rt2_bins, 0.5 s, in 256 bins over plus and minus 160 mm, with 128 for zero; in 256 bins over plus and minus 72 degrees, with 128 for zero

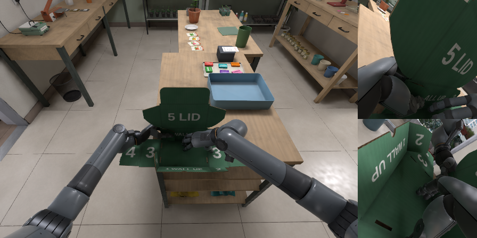R 514 -85 795, 23 0 -97, 15 99 4, 96, tips 17 -15 121, 29 104 124, 6 108 124, -18 107 121. L 573 37 833, -16 -96 -24, -99 17 0, 5, tips 15 -37 122, 25 -60 124, 6 -58 123, -13 -56 121. Base. Head 0 49. Camera 125 0 1438, 66 0 -75, 0 -100 0

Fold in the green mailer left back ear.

0 128 128 128 128 128 128 0 128 129 128 128 130 127 128 128 128 128 128 128 127 130 126 131 123 125 255 125 150 138 130 111 135 128 123 130 128 128 128 128 128 128 128 128
